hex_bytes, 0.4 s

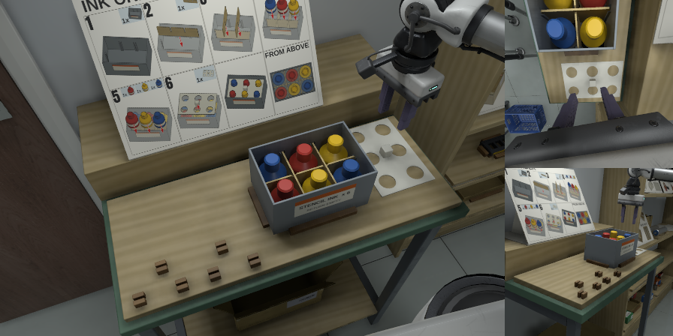R 242 555 544, 0 100 0, -50 0 87, 43. Camera 716, -4 79 61, 100 5 0

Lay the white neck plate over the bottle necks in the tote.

70484AB3A7EC8069F49B9
